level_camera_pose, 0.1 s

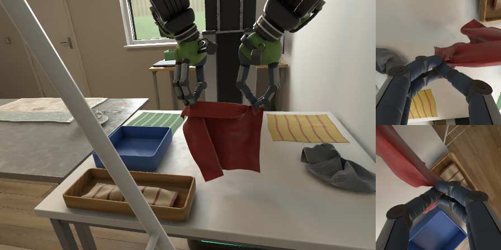R -5 192 566, -7 93 -37, -70 -30 -64, 0, tips 0 -5 145, 12 4 146, -12 5 146. L 150 195 531, 0 100 0, -90 0 44, 0, tips 0 6 144, 12 -4 146, -12 -4 146. Base. Camera 451, -3 42 91, 100 7 0
R499548392493593463430470436000t500500500i500500500m500500500 L538549383500600500410500544000t500500500i500500500m500500500 B500500500

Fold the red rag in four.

R499548391493593463430470436000t500525485i500480490m500482491 Lt500477486i500518490m500518490
